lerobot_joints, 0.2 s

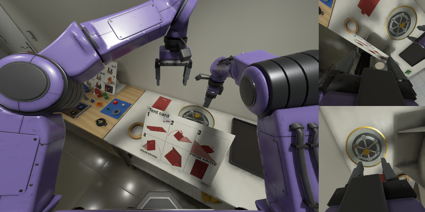R joints 139 -11 -18 79 44 -77 119, 581 -276 241, -1 0 -100, -91 41 1, 54. L joints 133 -3 73 53 90 127 -171, 494 -47 437, 0 0 -100, 0 -100 0, 94. Torso joints 804. Base. Head 0 46. Camera 131 0 671, 70 0 -72, 0 -100 0
{"right_j1.pos": 139.4, "right_j2.pos": -11.3, "right_j3.pos": -17.6, "right_j4.pos": 79.4, "right_j5.pos": 43.7, "right_j6.pos": -76.7, "right_j7.pos": 119.4, "right_grip.pos": 57, "left_j1.pos": 132.7, "left_j2.pos": -3.0, "left_j3.pos": 72.6, "left_j4.pos": 53.2, "left_j5.pos": 90.0, "left_j6.pos": 127.1, "left_j7.pos": -170.8, "left_grip.pos": 100, "t1.pos": 803.9, "forward.pos": 0.0, "left.pos": 0.0, "turn_left.pos": 0.0, "pan.pos": 0.1, "tilt.pos": 45.9}

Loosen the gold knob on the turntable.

{"right_j1.pos": 133.6, "right_j2.pos": -12.5, "right_j3.pos": -19.3, "right_j4.pos": 77.7, "right_j5.pos": 45.7, "right_j6.pos": -72.6, "right_j7.pos": 129.2, "right_grip.pos": 57, "left_j1.pos": 132.7, "left_j2.pos": -3.0, "left_j3.pos": 72.6, "left_j4.pos": 53.3, "left_j5.pos": 90.0, "left_j6.pos": 127.1, "left_j7.pos": -170.8, "left_grip.pos": 100, "t1.pos": 804.0, "forward.pos": 0.0, "left.pos": 0.0, "turn_left.pos": 0.0, "pan.pos": 0.0, "tilt.pos": 45.7}
